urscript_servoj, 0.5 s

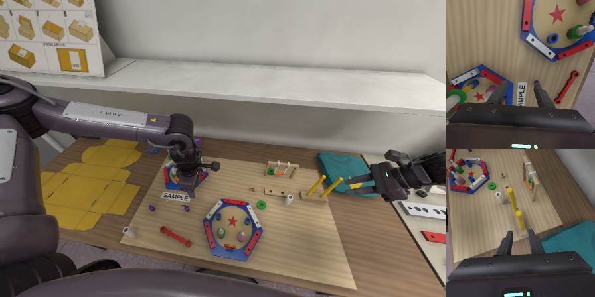R joints 110 83 -115 91 -68 34 28, 463 -389 147, 15 56 -82, 97 -26 0, 33. L joints 111 42 -120 121 -69 5 75, 399 165 100, 0 0 -100, -100 0 0, 58. Torso joints 690. Base. Camera 134 10 622, 68 11 -73, 16 -99 0
servoj([1.9113, 1.4474, -2.0150, 1.5896, -1.1897, 0.6011, 0.4830]) # right
rq_move(180) # right
servoj([1.9362, 0.7370, -2.0958, 2.1033, -1.2014, 0.0930, 1.3147]) # left
rq_move(121) # left
set_torso([0.690])
set_base([0.000, 0.000, 0.0000])

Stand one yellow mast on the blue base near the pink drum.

servoj([1.8989, 1.4464, -2.0176, 1.5943, -1.1700, 0.5936, 0.4878]) # right
